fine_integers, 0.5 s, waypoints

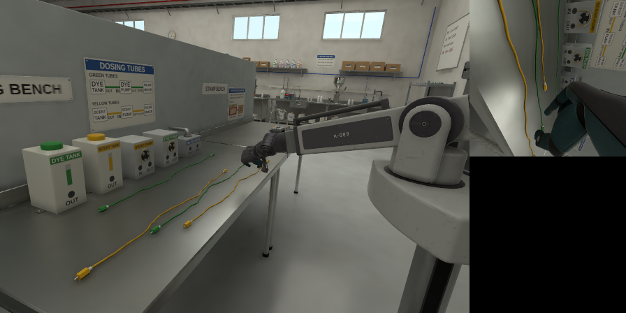R 460 -498 83, -25 -74 -62, 96 -27 -6, 14, tips 15 24 122, 15 69 123, 7 36 86, -9 31 78, -18 32 70. Base. Camera 447 639 443, 8 -96 -27, -99 -10 6
46036,-49796,8271,19384,15202,-9924,1374,1528,2373,12183,1547,6903,12263,652,3591,8637,-868,3148,7782,-1815,3213,7011,0,0,0

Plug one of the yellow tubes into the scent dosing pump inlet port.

47900,-48394,6871,19077,14886,-10214,1517,1428,2373,12183,1511,7161,12281,650,3686,8669,-870,3057,7794,-1821,3216,7125,1,0,1
